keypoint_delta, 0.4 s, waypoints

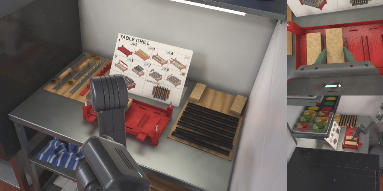R -58 913 1045, 20 87 46, 92 0 -40, 55. Base. Camera 982, 4 62 78, 100 -6 0

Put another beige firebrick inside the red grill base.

R501506500509500496490501504 B500500500
